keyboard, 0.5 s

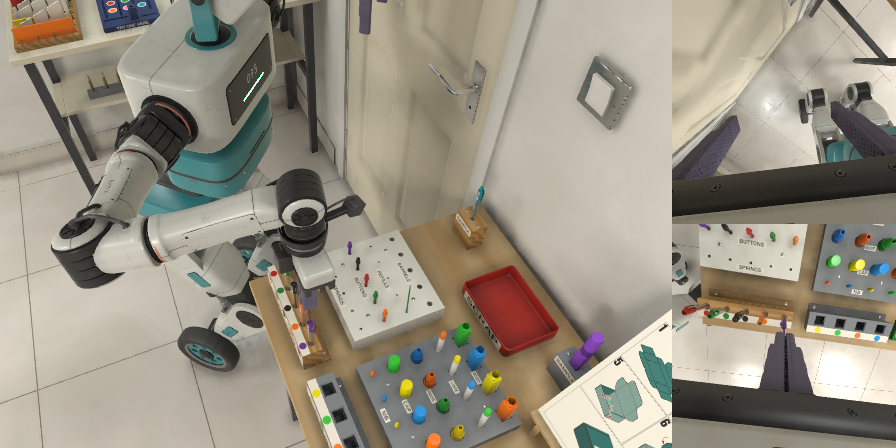R -47 812 482, 0 100 0, 38 0 -93, 1. L 87 703 1181, 0 100 0, -32 0 -95, 128. Base. Camera 988, 0 78 62, 100 0 0

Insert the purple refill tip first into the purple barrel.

R> f57 x1
